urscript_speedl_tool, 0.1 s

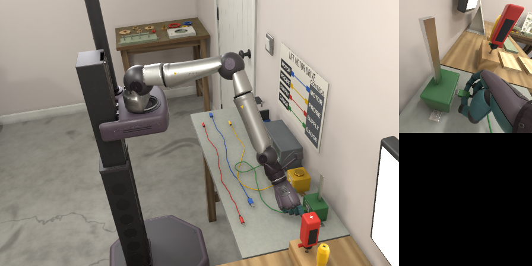R 296 1009 940, 42 91 4, 9 0 -100, 5, tips 18 32 107, 19 60 109, 6 45 62, -11 44 55, -22 42 50. Base. Camera 1044, -4 56 83, 100 7 0

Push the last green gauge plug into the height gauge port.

speedl(in_tool([0.008, 0.004, 0.002, 0.00, 0.00, 0.00]), a=5)
rq_move(255)
set_thumb([0.000, 0.000, 0.000])
set_index([0.000, 0.000, 0.000])
set_middle([0.000, 0.000, 0.000])
set_ring([0.000, 0.000, 0.000])
set_little([0.000, 0.000, 0.000])
set_base([0.000, 0.000, 0.00])
